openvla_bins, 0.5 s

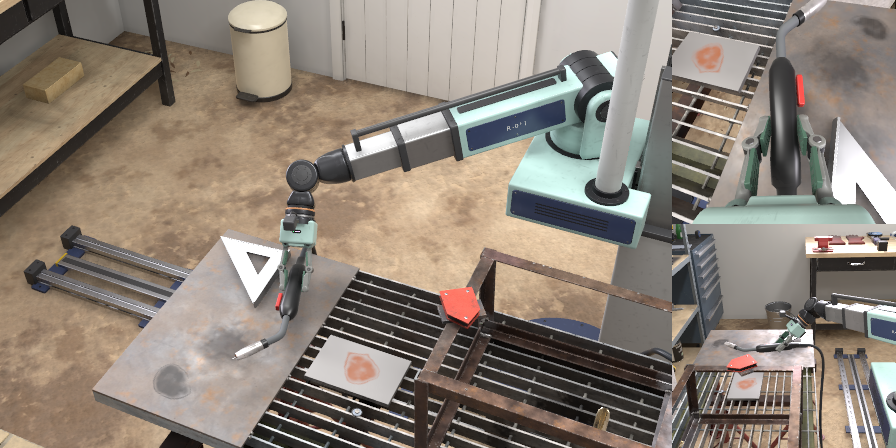R -87 127 1978, -7 99 -10, -99 -6 13, 33. Camera 2235, -4 -76 -65

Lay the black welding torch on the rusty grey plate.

195 150 82 128 136 134 52
